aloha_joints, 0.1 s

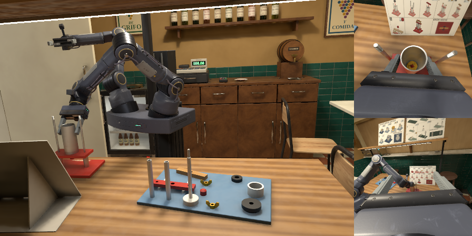R joints -2 -32 -43 103 50 87 89, 272 -356 559, 70 71 -7, 71 -71 -3, 110. L joints -17 60 29 98 80 -75 125, 535 -5 178, 65 31 -69, 43 -90 0, 68. Torso joints 572. Base. Camera 1171 990 491, -80 -55 -25, -55 83 -5
[-0.299, 1.044, 0.514, 1.706, 1.398, -1.313, 2.178, 0.62, -0.032, -0.559, -0.750, 1.802, 0.865, 1.514, 1.555, 1.00, 0.572, 0.000, 0.000, 0.000]

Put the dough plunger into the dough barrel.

[-0.305, 1.031, 0.522, 1.713, 1.411, -1.321, 2.174, 0.62, -0.032, -0.559, -0.750, 1.802, 0.864, 1.514, 1.555, 1.00, 0.572, 0.000, 0.000, 0.000]
